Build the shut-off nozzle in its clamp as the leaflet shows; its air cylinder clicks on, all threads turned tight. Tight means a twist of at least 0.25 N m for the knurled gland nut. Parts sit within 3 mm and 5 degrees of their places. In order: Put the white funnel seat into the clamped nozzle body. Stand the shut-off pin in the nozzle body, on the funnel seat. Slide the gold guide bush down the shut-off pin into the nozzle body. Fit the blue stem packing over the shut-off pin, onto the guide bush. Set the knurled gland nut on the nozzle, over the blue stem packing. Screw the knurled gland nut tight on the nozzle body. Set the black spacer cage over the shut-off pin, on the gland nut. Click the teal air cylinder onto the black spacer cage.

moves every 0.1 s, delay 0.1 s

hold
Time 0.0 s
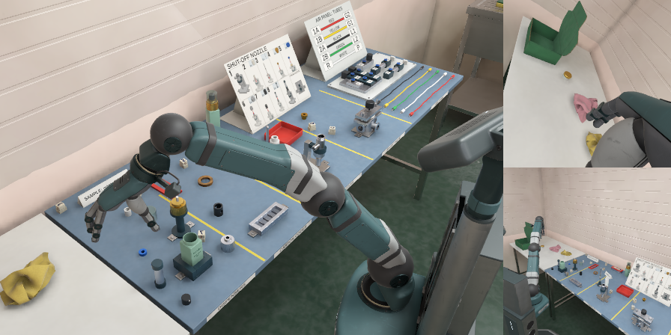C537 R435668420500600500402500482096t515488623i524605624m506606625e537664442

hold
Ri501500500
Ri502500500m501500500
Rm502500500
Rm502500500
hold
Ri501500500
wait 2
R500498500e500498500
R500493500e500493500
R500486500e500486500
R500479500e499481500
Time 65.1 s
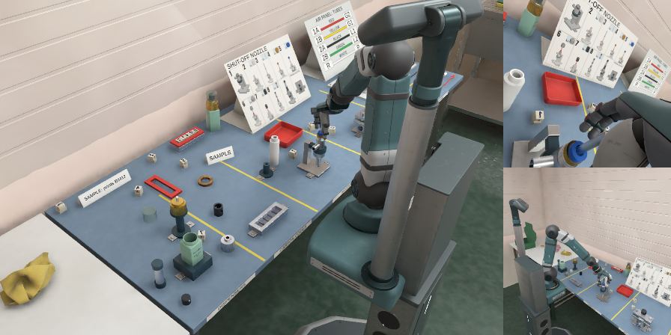C537 R562720595500600500486500599053t515513624i524581626m507581625e579612499

hold
R500499500
R500490500499498498500
R500479500498495497500
R499464500497493495500
R497454498497490493500
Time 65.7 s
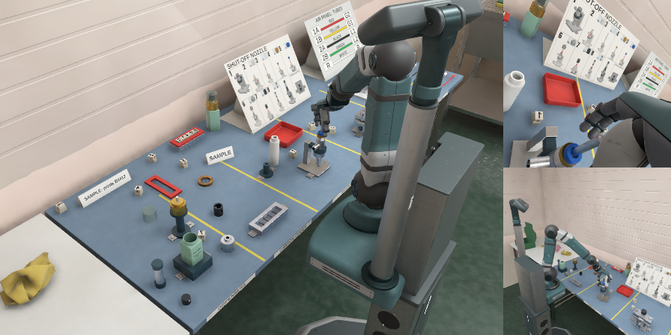C537 R562716595502600499483502599053t515512624i524581626m507581625e579611497

R487458488497487494500
R475469476497486495500
R463483469498485498500
R456494467499485499500
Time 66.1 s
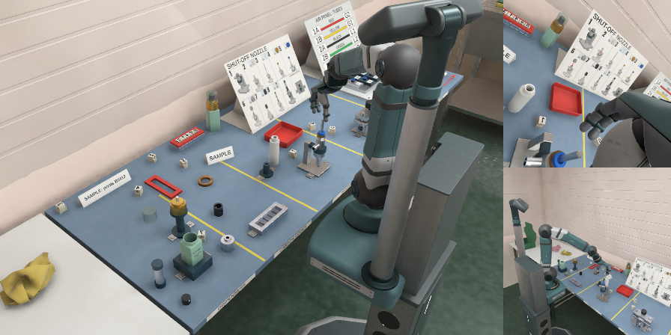C537 R557700590511599496467508594054t515512624i524581626m507581625e580611486

R451500468500484500500
R449501469500484500500
R448501468500484501500
R449502465499484501500
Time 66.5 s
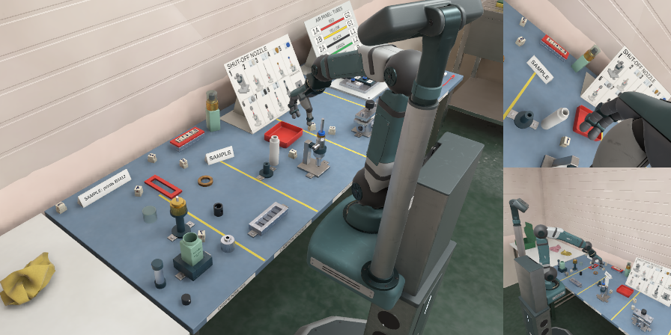C537 R539698578513599499447508584054t515512624i524581626m507581625e583611481

R452502461499483501500
R455502458499483501500
R457503456500483501500
R458504454499483501500
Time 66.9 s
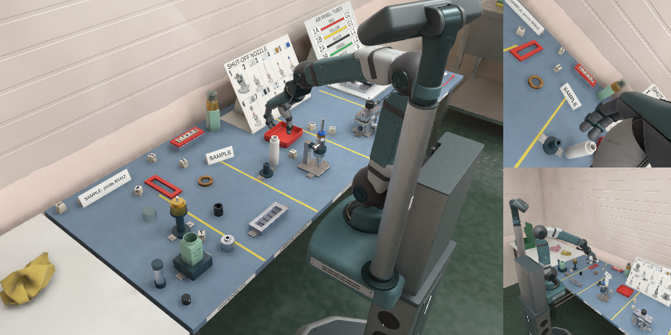C537 R521699564513599501429509570054t515512624i524581626m507581625e586612480

R460506453499483501500
R461507452499483501500
R464508450499483501500
R466510448499483501500
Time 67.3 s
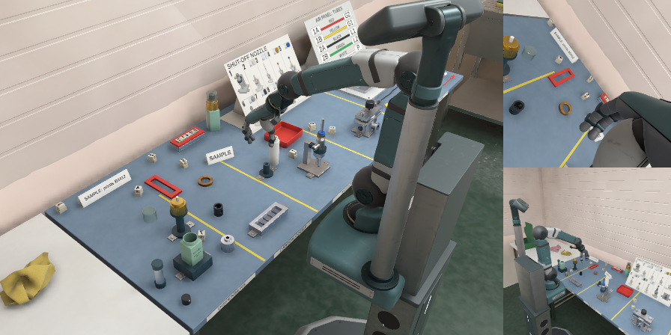C537 R505700546513599505414509550054t515512624i524581626m507581625e589612481

R470513447499483501500
R475515446499483500500
R482519445499484500500
R486523445499485501500
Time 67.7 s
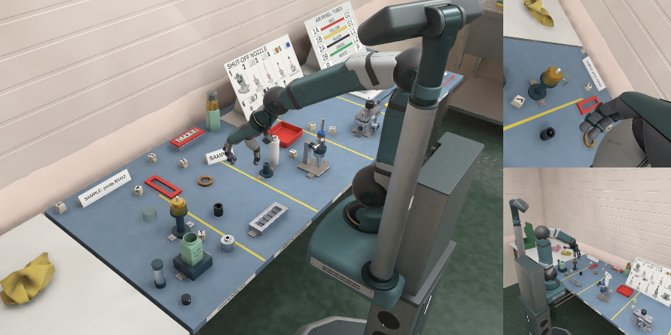C537 R493705527512599507404509528054t515512624i524581626m507581625e588611485

R487530448499486501500
R485536453499487501500
R483543462499489500500
R483548470499492500500
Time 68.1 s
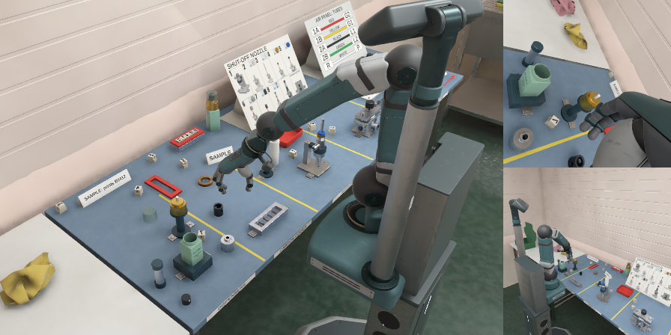C537 R488716508509599509401509508054t515512624i524581626m507581625e582611488

R487552479499495501500
R492552487500497501500
R497543493
R500531497
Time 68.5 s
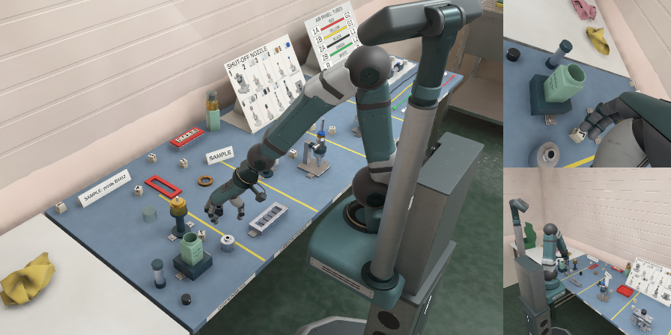C537 R482736499509599510400509499054t515512624i524581626m507581625e561613491

R501516498
hold
R500501499500500500500
hold
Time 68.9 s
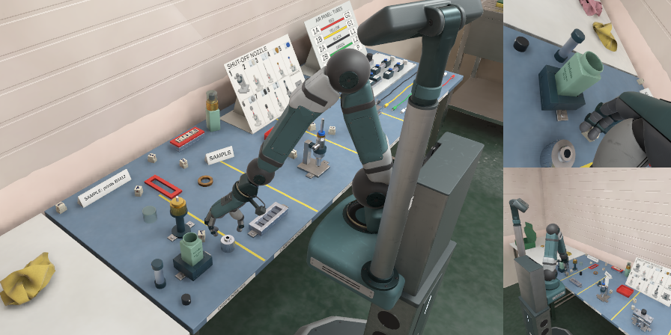C537 R482745499508599510400509499054t515512624i524581626m507581625e553615492

R500501500
R500506500
R500513500
R499521500
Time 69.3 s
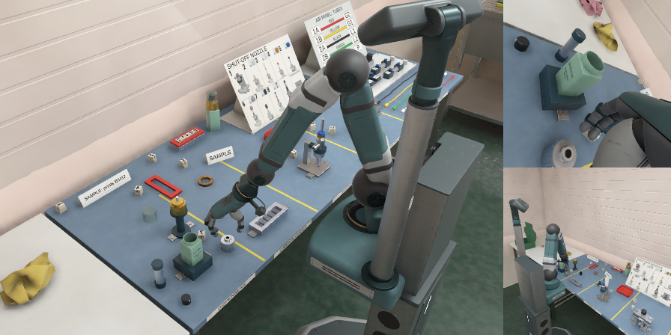C537 R482746498509599510400509499054t515512624i524581626m507581625e552616492

R500525500
R500521500
R500514500
R500507500
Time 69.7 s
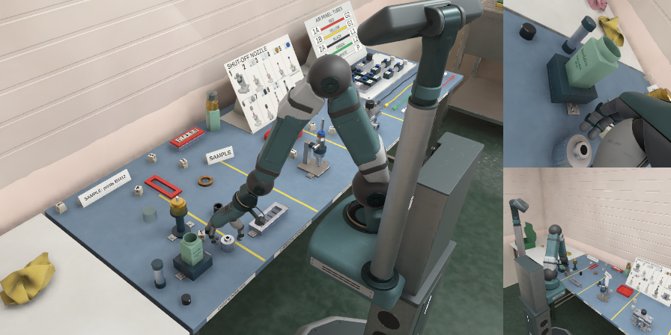C537 R482755498509599509400509499054t515512624i524581626m507581625e543620493

R501503500
hold
hold
Rt500506501i500495500m500495500
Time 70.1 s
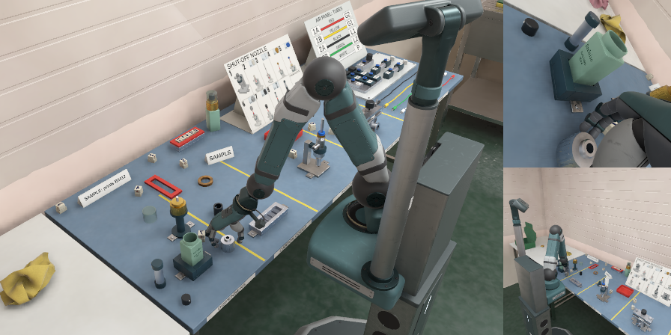C537 R482757498509599510400509499054t515512624i524581626m507581625e541621493

hold
Rt500505500i500494500m500495500
Rt500505500i500494500m500495500
Rt500504500i500494500m500495500
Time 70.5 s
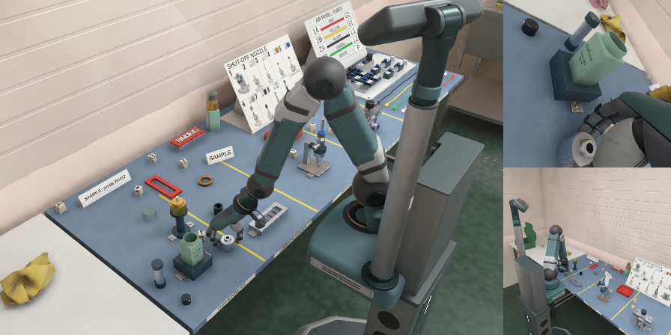C537 R482756498509599510400509499043t515518625i524576626m507575625e541621493

Rt500504500i500494500m500495500
Rt500500499i499498500m499500500
Rt501507499i499496499m500497499
Rt501516497i499493498m500494498
Rt502521495i499490497m500491497
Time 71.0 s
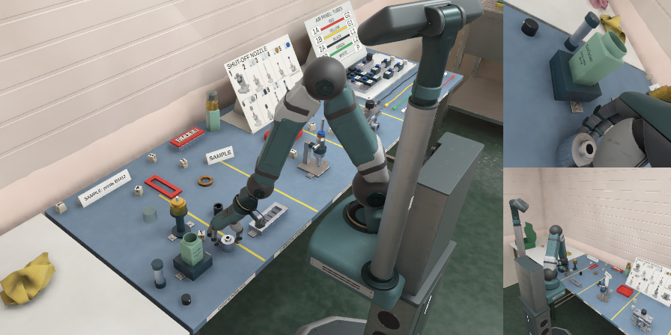C537 R482756498508599510400509499038t515519624i524571626m506572625e541621493

R500498500
R500489500t502520495i499489498m499490497
R500478500
R502462502500501500500
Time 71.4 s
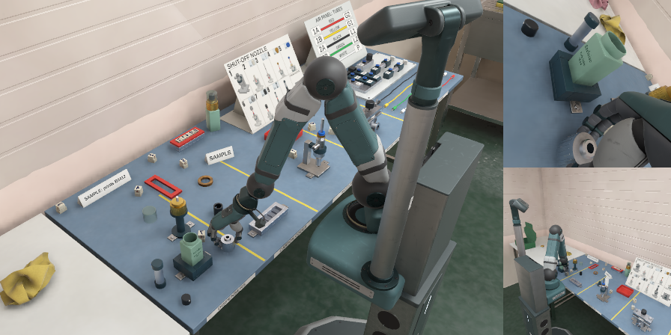C537 R482755498509599509400509499034t515522624i524571625m506571625e542620493

R504450505500502500500
R508444510500503500500
R512446516500505500500
R516449522500507500500
